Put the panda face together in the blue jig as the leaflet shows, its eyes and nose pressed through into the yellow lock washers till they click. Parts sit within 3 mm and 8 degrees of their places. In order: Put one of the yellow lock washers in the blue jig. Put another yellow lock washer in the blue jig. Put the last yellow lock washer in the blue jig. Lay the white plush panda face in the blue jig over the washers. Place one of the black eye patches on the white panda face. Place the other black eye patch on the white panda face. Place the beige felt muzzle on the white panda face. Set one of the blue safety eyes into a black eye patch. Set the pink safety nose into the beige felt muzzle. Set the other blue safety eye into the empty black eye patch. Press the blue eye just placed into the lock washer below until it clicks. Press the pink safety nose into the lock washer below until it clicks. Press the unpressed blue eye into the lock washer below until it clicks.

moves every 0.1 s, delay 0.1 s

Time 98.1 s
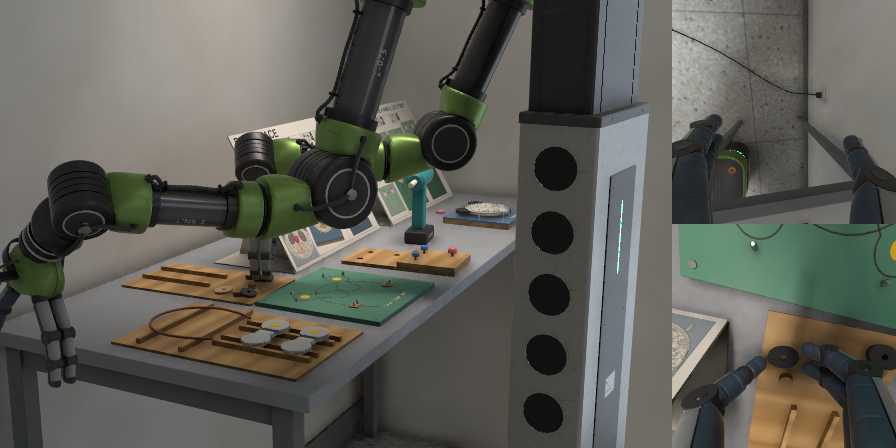C513 R461622665500600500486500401036t500473645i512526646m488525647e544559659 L394611527483599497418488557126t500575645i512426647m488426647e494562560

Rt500504500i500496500m500495500
Rt500504500i500496500m500495500
Rt500504500i500496500m500495500
Rt500504500i500496500m500495500
Rt500504500i500496500m500495500
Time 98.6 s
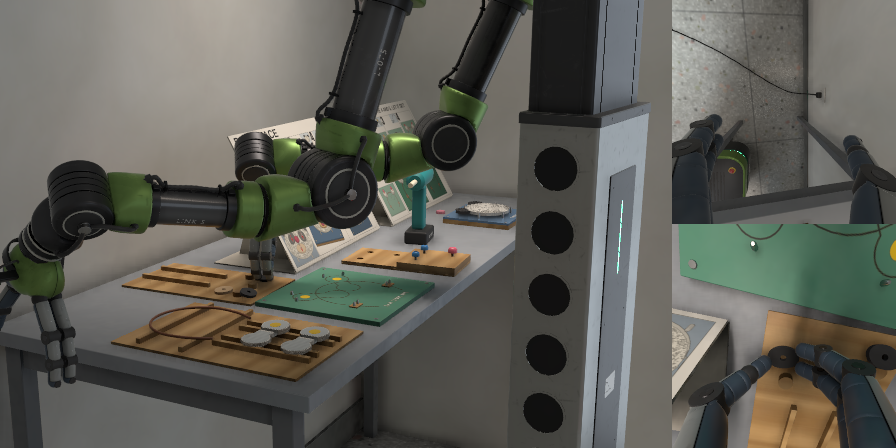C513 R461622665500600500486500401024t500479645i512520646m488518647e544559659 L394611527483599497418488557126t500575645i512426647m488426647e494562560

Rt500504500i500496500m500495500
Rt500504500i500496500m500495500
Rt500504500i500501500m500499499
Rt500501500i500499500m500498499
Rt500503499i500497499m500496498
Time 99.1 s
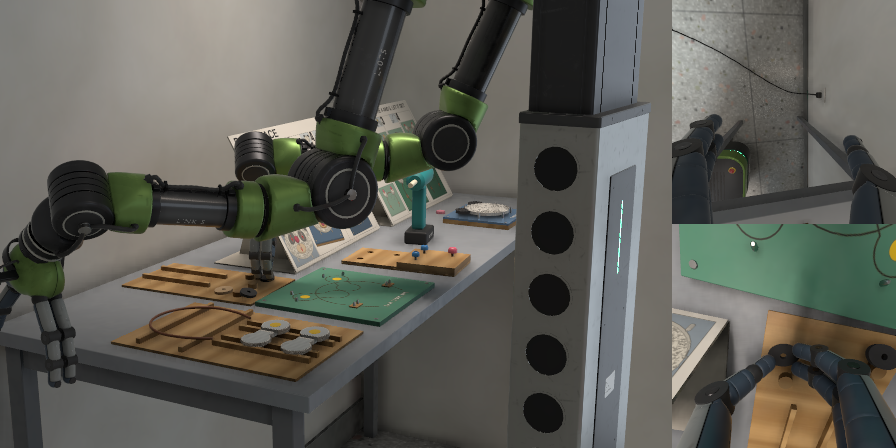C513 R461621665500600500486500401017t500483646i512518647m488515647e544559659 L394611527483599497418488557126t500575645i512426647m488426647e494562560

Rt500504498i500495499m500494498
hold
hold
R501498500
R501495501
